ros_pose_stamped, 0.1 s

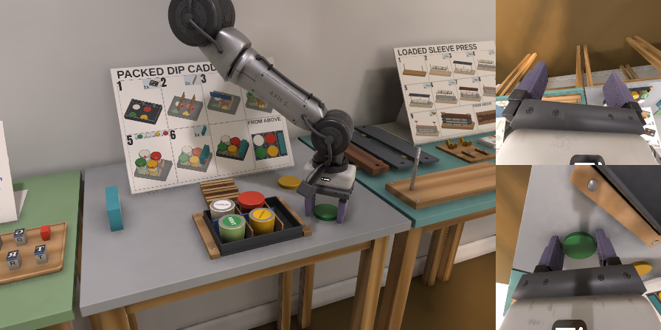R 98 -97 813, 0 0 -100, -43 -90 0, 54. L 440 179 1056, 0 0 -100, 0 -100 0, 94. Base. Camera 760 -262 1231, -91 1 -42, 1 100 -1
right_pose: {position: {x: 0.0979, y: -0.0974, z: 0.8133}, orientation: {x: 0.976, y: -0.219, z: 0.002, w: 0.000}}
right_gripper: {position: 0.0537}
left_pose: {position: {x: 0.4399, y: 0.1787, z: 1.0563}, orientation: {x: 1.000, y: 0.000, z: 0.000, w: 0.000}}
left_gripper: {position: 0.0940}
base: {forward: 0.0000, left: 0.0000, turn_left: 0.000}

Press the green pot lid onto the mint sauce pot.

right_pose: {position: {x: 0.0979, y: -0.0973, z: 0.8142}, orientation: {x: 0.976, y: -0.219, z: 0.002, w: 0.000}}
right_gripper: {position: 0.0439}
left_pose: {position: {x: 0.4398, y: 0.1787, z: 1.0564}, orientation: {x: 1.000, y: 0.000, z: 0.000, w: 0.000}}
base: {forward: 0.0000, left: 0.0001, turn_left: 0.000}
